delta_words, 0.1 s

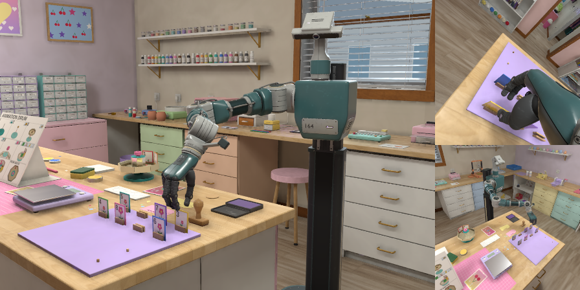R -103 369 1217, 0 100 -1, -69 0 -73, 26, tips 15 27 124, 24 68 126, 7 68 125, -10 41 66, -21 39 59. Base. Camera 459, 0 16 99, 100 0 0

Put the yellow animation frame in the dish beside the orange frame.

R right 1 down 5 away 1 ccw 1 close 5t500504500i500493499m500496500r500500500l500500500 B500500500
